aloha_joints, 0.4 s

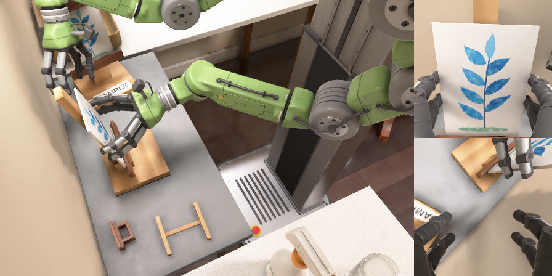R joints 15 15 32 71 91 -152 10, 575 -221 184, 13 40 -91, 61 69 39, 89, tips 18 -53 146, 18 52 147, -18 52 147, -18 -52 147. L joints -47 -29 54 66 92 56 -27, 550 -46 182, 98 -1 -21, -1 -100 0, 122, tips 18 71 147, 18 -68 148, -18 -68 148, -18 70 147. Torso joints 765. Base. Camera 529 468 815, -24 -51 -83, -90 43 0
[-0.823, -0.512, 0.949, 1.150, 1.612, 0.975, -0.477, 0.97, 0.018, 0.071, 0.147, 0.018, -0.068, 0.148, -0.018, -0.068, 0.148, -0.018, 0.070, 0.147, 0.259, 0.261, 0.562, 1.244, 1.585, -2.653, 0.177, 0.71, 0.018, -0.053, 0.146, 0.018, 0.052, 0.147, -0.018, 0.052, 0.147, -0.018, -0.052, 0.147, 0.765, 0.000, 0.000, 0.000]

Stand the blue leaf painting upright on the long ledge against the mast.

[-0.825, -0.506, 0.934, 1.143, 1.601, 0.973, -0.457, 0.84, 0.018, 0.068, 0.148, 0.018, -0.062, 0.150, -0.018, -0.062, 0.150, -0.018, 0.062, 0.149, 0.259, 0.262, 0.562, 1.243, 1.584, -2.653, 0.177, 0.71, 0.018, -0.052, 0.146, 0.018, 0.053, 0.147, -0.018, 0.053, 0.147, -0.018, -0.053, 0.147, 0.765, 0.000, 0.000, 0.000]
